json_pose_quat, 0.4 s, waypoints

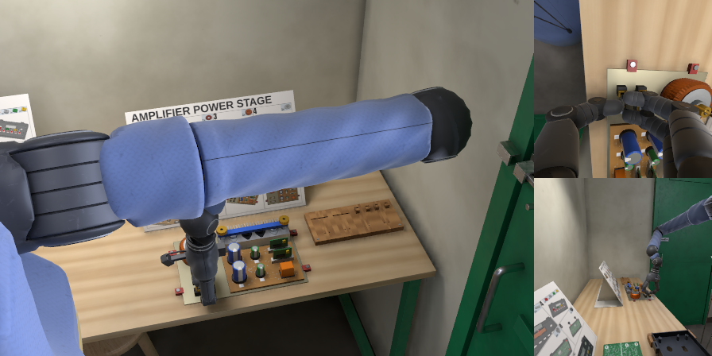R 383 -440 26, 18 -2 -98, 98 -5 18, 0, tips 0 -12 158, 15 10 160, -15 10 160. Base. Camera -591 -313 1180, 73 -21 -65, -27 -96 -1
{"arm": {"position": [0.383, -0.440, 0.026], "rotation": [0.069, 0.722, 0.685, 0.060], "gripper": 0.000, "thumb": [0.000, -0.012, 0.158], "index": [0.015, 0.010, 0.160], "middle": [-0.015, 0.010, 0.160]}, "base": [0.000, 0.000, 0.000]}

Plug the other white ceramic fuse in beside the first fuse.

{"arm": {"position": [0.383, -0.437, 0.023], "rotation": [0.069, 0.723, 0.685, 0.061], "thumb": [0.000, -0.009, 0.156], "index": [0.015, 0.008, 0.158], "middle": [-0.015, 0.008, 0.158]}}
